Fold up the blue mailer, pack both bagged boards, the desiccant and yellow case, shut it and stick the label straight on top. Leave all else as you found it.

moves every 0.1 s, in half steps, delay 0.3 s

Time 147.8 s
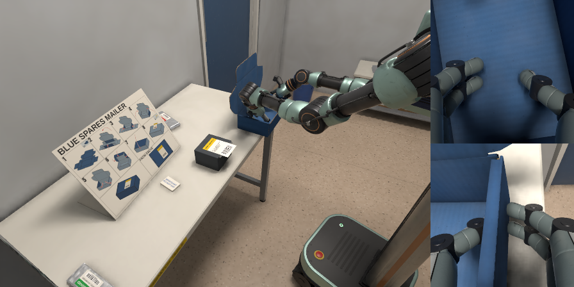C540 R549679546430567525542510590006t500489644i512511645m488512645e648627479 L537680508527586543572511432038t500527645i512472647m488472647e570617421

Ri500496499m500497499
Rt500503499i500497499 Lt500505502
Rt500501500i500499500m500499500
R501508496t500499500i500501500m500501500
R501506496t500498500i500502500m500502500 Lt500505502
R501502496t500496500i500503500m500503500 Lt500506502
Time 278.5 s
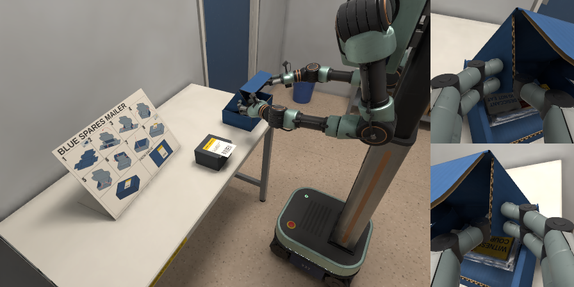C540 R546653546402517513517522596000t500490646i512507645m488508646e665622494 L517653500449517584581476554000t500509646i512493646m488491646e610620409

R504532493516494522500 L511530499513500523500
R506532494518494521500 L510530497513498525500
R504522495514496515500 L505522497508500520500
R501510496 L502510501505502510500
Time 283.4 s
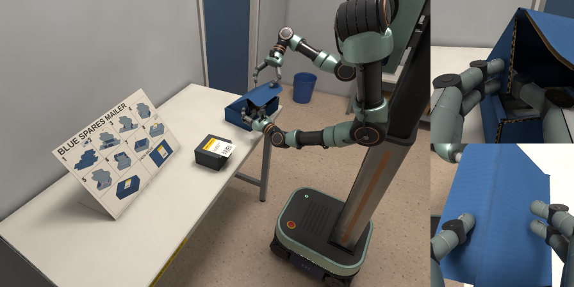C540 R542643530453567443416486553060t500461645i512537647m488538646e632625519 L519661498445495584584490554000t500508645i512495646m488492646e606622410

hold
hold
R503484499
R506470496
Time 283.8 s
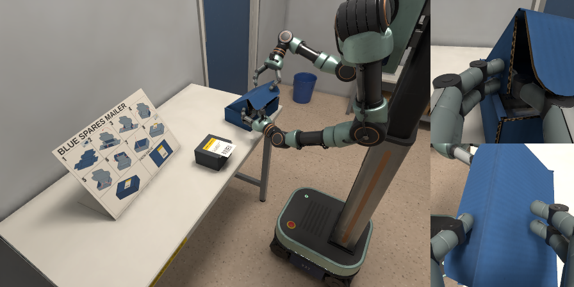C540 R543646530453567443416486553061t500460645i512537647m488538646e633625519 L519661498445495584584490554000t500508645i512495646m488492646e606622410

R517476489502512501500t500501500
R529494482500522500500
R527506482497520501500
R519512487497516503500
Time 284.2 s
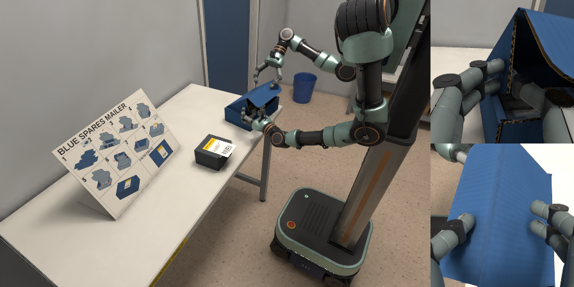C540 R544642529451568445418486556060t500461645i512537647m488538646e634625517 L519661499445495584584490554000t500508645i512495646m488492646e606622410

R508516494
R502516501
R499508502
hold
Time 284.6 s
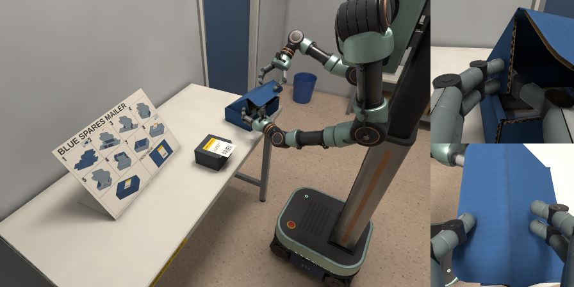C540 R548644527444567451426486565060t500461645i512537647m488538646e642626510 L519661498445495584584490554000t500508645i512495646m488492646e606622410

hold
R503500499 L500498500500502500500t500482490i500509496m500518491
L500496500500504500500t500494498i500503499m500506498
Lt500501500i500499500m500499500
Rm500499500 L500494500t500502500i500498500m500498500
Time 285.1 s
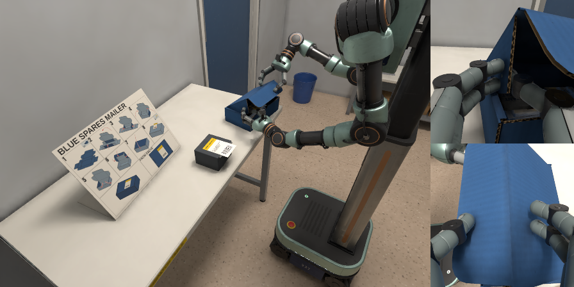C540 R548646527444566450425486565060t500461645i512537647m488538646e643626511 L519661499446495584584490554000t500508645i512495646m488492646e606622410

Lt500503500i500497500m500497500
Lt500503500i500496500m500496500
L503498499t500509499i500490500m500491500
Rt500500501 Li500490500m500493500
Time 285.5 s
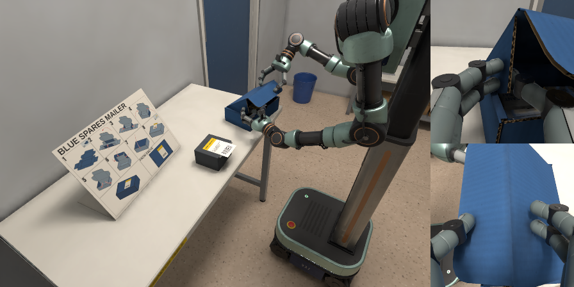C540 R548646527444566450425486565060t500461645i512537647m488539646e643626511 L519661499447495585585490553003t500511646i512493646m488490646e605622410

Lt500505500
Rm500499501 L504498495
L515498480500498500500
L529498463
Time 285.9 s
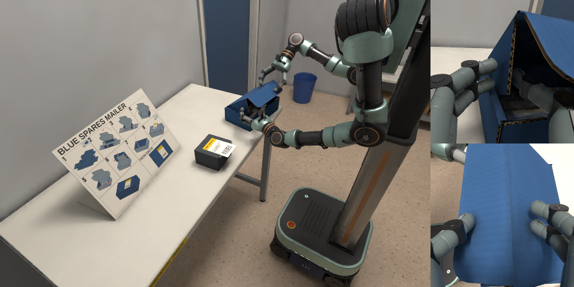C540 R548646527444566450425486565060t500461646i512537647m488539646e643626511 L519660499447495585585490552019t500519645i512484646m488483646e605622410

L535498453500498500500
Rm500499500 L526498448
Rt500500499 L497494440
L469492437501500498500
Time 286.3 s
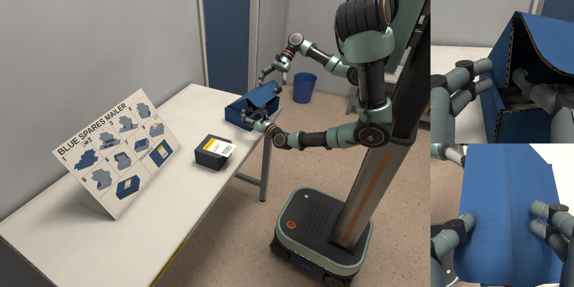C540 R548646527444566450425486565060t500461646i512537647m488539647e643626511 L524660492446495584584490554021t500520646i512481646m488482646e610620405

Rm500498499 L460492455493506489500
L466494476486510480500
L478494497483512475500
L484496509483512475500
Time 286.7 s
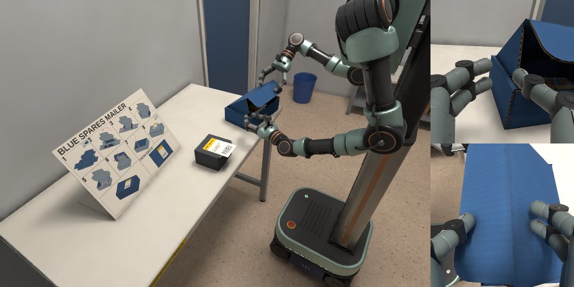C540 R548646527444566450425486565060t500461645i512537647m488538647e643626511 L520659480448499585585488552021t500520646i512481646m488482646e606618392

L487496513483510475500
L489498513483510475500
Rm500498500 L489498513483510475500
L487498514481512475500
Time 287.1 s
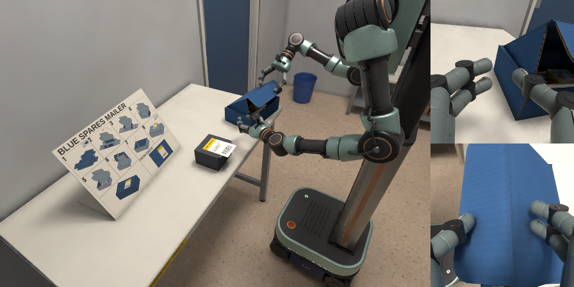C540 R548646527444566450425486565060t500461645i512537647m488538646e643626511 L516659481456517588586480547021t500520646i512481646m488482646e599617386

L484498516480514472500
L485500514480514472500
L485500514480512472500
L486500516480512472500
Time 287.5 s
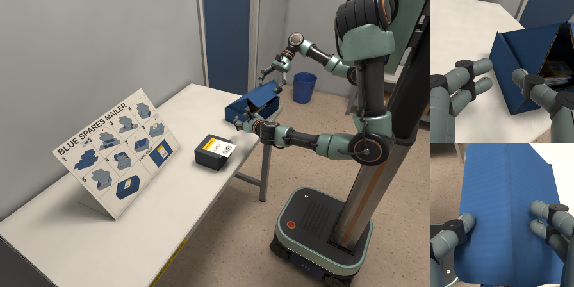C540 R548646527444566450425486565060t500461645i512537647m488538646e643626511 L512659484471538588585469542021t500520646i512481646m488482646e590619386

L486500516480514472500
L486498516480514472500
L486500516480512472500
Rt500500501m500498500 L489500521480512472500
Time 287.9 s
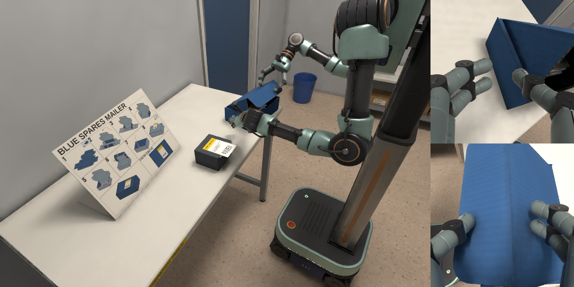C540 R548646527444567450425486565060t500461645i512537647m488538646e643626511 L510660488487554583582459540021t500520646i512481646m488482646e578622391

L497502528484512478500
L511506537492508487500
L518508536496502494500
L513504519498500499500
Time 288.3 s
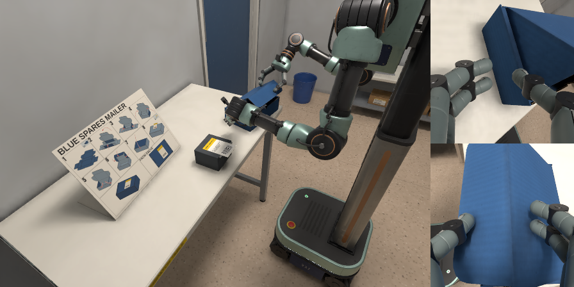C540 R548646527444567450425486565060t500461646i512537647m488538646e643626510 L507661493509567574576447539021t500520646i512481646m488482646e567624403

hold
hold
Rt500501499
L502504501
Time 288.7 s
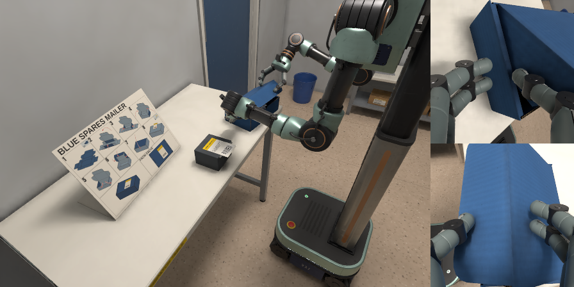C540 R548646527444566450425486565060t500461646i512537647m488538647e643626510 L509663497511568572575446539021t500520646i512481646m488482646e568625409

L505514504
L504522506
L503522503
L502514501t500501500
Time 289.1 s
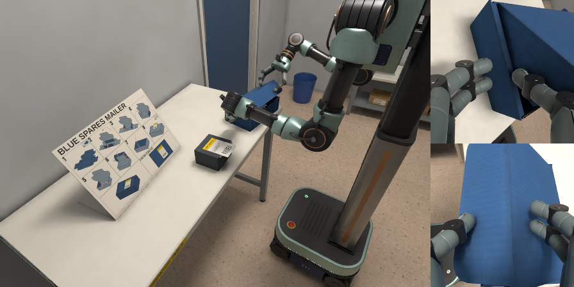C540 R548646527444567450425486565059t500461645i512537647m488538647e643626510 L509664497511568572575446539021t500520646i512481646m488482646e568625410

hold
R499504502503500503500t500499500
R498516506511502512500
R496524507516502520500 L504508499t500499500
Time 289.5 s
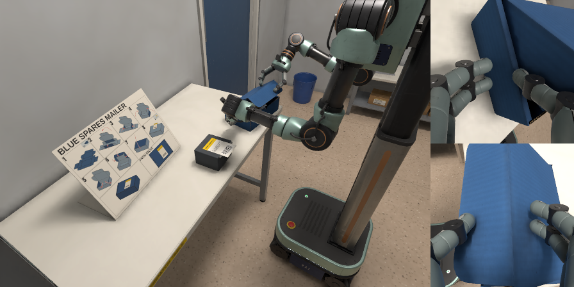C540 R548646527444567450425486565059t500462645i512537647m488538646e643626510 L509667498511567573575446539022t500521645i512481646m488482646e568625410

R492524510518502523500m500498501
R487520514519500524500 Lt500498500
R484516516521500524500t500501501m500499501
R490516511519502519500m500501500
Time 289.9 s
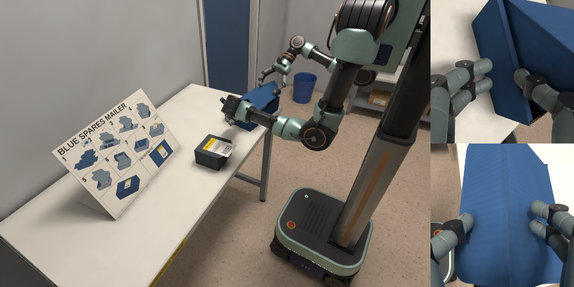C540 R547649528437564456428473564060t500460645i512537647m488537646e647626507 L509667498511567573575446539023t500521645i512481646m488482646e568625410

R499522502513502513500m500502499
R506526496506500508500t500503500 Lt500497500
R509528492502498507500
R508524494501498504500t500503500
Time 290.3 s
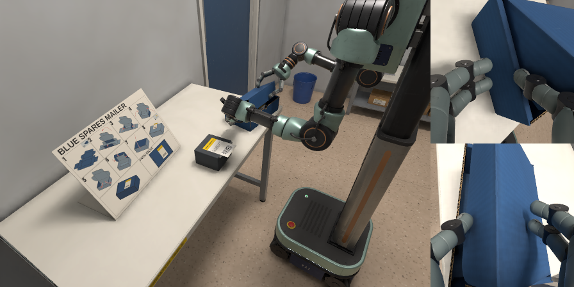C540 R545654531427560466434453559061t500459646i512537647m488537647e651626504 L509667498511567573575446539023t500521645i512481646m488482646e568625410

R505514497
R502506501500500500500t500503499i500498500m500497500 Lt500497500
Rt500506499i500496500m500494500
Rt500510498i500493499m500491499
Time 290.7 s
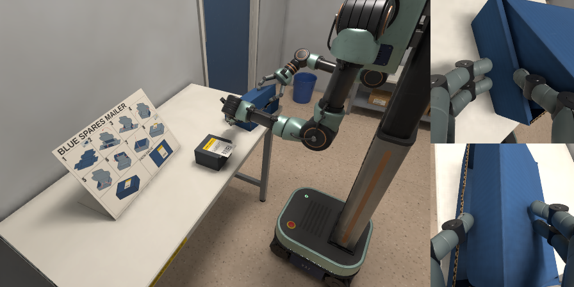C540 R546658529425557466435450557063t500460646i512537647m488542646e654625503 L510667498511567573575446539022t500521645i512481646m488482646e568625410

R500502500496502494500m500490500
R500504500487502481500t500506499i500498499m500493500
R500506500481502470500t500501500i500501500m500495500 Lt500496500
R503508499477502467500t500499500i500503500m500496500
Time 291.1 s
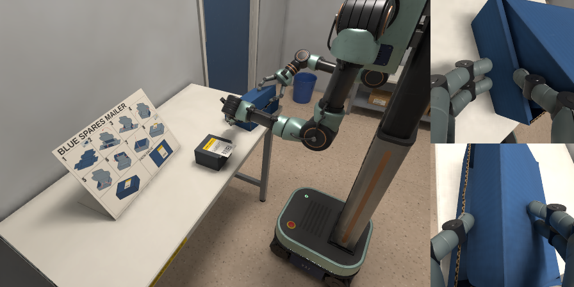C540 R546658529425557466435450557057t500463645i512533646m488542646e653625503 L510667498511567573575446539022t500521646i512481646m488482646e568625410

R506510496475502468500t500499501i500503501m500498501
R509510492475500468500i500503501m500498500
R511506493479500474500i500503501m500496500
Rt500498500i500503500 Lt500496499
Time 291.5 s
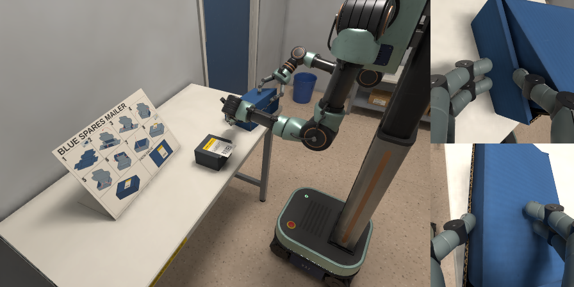C540 R547659528438566457428475565058t500463645i512534646m488542646e647626508 L510667498511567573575446538022t500520646i512481646m488482646e568625410

Ri500503500m500493500
Rm500492500
Rm500491500 Lt500496499
R502496494495500496500m500490500
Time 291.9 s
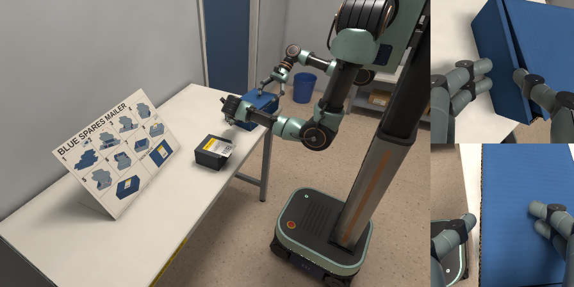C540 R548660528445568451426488566061t500462646i512537647m488544647e644626510 L510667498511567573575446538022t500521646i512481646m488482646e568625410

R500484487488500492500m500490500
R505478480485500489500m500491499
R517484476489500490500m500498500
R522496478492498491500m500503500
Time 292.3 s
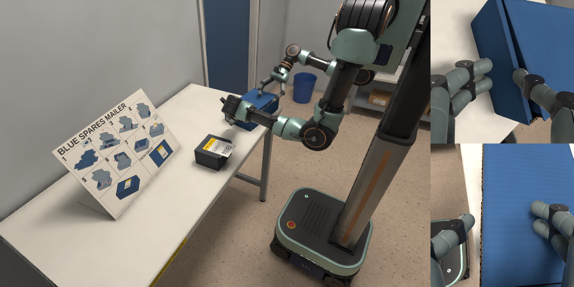C540 R548659526447568448426493567059t500461646i512538647m488536647e643626510 L510667498511567573575446538022t500520646i512481646m488482646e568625410

R521504482494498494500m500505500 Lt500496498
R514512490495500496500m500504500
R506516496497500497500
R503520497 Lt500496499
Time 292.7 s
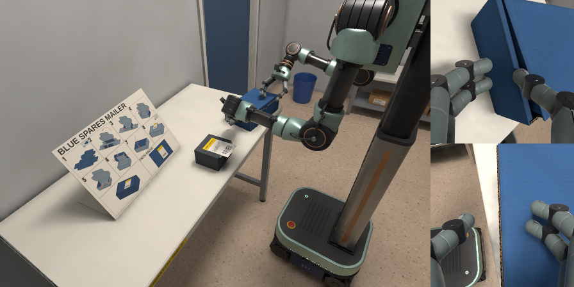C540 R551657522452567444425502566058t500461646i512538647m488535646e644626508 L510667498511567573575446538022t500520646i512481646m488482646e568625410

R503518499
R503516499499500497500 Lt500496500
hold
R503506499
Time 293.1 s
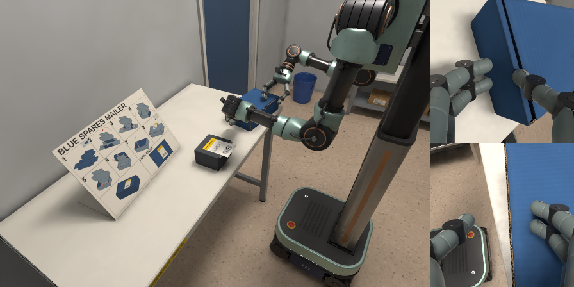C540 R553661521453567443425504566060t500461646i512538647m488538646e645626508 L510667498511567573575446539022t500520645i512481646m488482646e568625410

Rm500500501
hold
R503504499t500505500i500495500m500495501 L503504499t500500499i500496501m500495501
R503500499 L503490499t500501500m500495500
R503494499t500505500i500495500m500495500 L504480493501506504500t500502500
R503490499t500505500i500495500m500495500 L508474477507520511500i500498500
